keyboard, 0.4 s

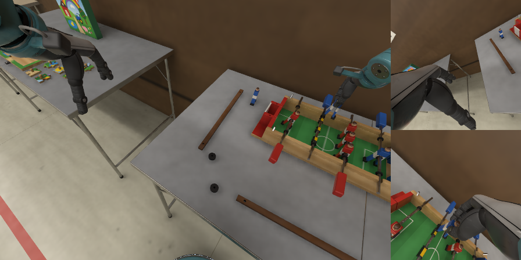R 482 396 449, 0 100 0, 56 0 83, 13, tips 15 32 124, 21 60 125, 5 60 125. L -214 237 306, 0 100 -3, -8 -3 -100, 96, tips 15 12 123, 21 -106 124, 4 -106 125. Base. Camera 556, 0 77 63, 100 0 0

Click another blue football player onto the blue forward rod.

R> a6 f12 w3 e1 x13
